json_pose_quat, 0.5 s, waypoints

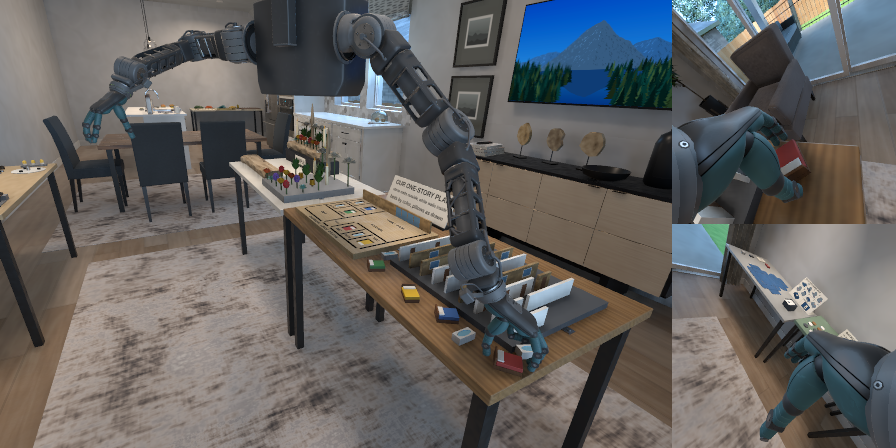R 391 -472 1207, 0 0 -100, 100 -1 0, 96, tips 15 -12 123, 21 106 124, 4 106 125, -13 107 122. L 288 725 845, 1 1 -100, 12 -99 -1, 69, tips 15 -5 124, 24 -89 126, 6 -88 125, -10 -40 66. Base. Camera 970 706 1366, -79 -48 -37, -52 85 2
{"right": {"position": [0.391, -0.472, 1.207], "rotation": [0.000, 0.710, 0.705, 0.001], "gripper": 0.096, "thumb": [0.015, -0.012, 0.123], "index": [0.021, 0.106, 0.124], "middle": [0.004, 0.106, 0.125], "ring": [-0.013, 0.107, 0.122]}, "left": {"position": [0.288, 0.725, 0.845], "rotation": [0.003, -0.998, -0.062, -0.003], "gripper": 0.069, "thumb": [0.015, -0.005, 0.124], "index": [0.024, -0.089, 0.126], "middle": [0.006, -0.088, 0.125], "ring": [-0.010, -0.040, 0.066]}, "base": [0.000, 0.000, 0.000]}

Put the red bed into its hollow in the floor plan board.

{"right": {"position": [0.391, -0.471, 1.207], "rotation": [0.000, 0.707, 0.707, -0.001]}, "left": {"position": [0.287, 0.726, 0.842], "rotation": [0.000, -0.998, -0.057, -0.005], "gripper": 0.053, "thumb": [0.015, -0.013, 0.124], "index": [0.024, -0.080, 0.126], "middle": [0.007, -0.079, 0.125]}, "base": [0.000, 0.000, -0.001]}
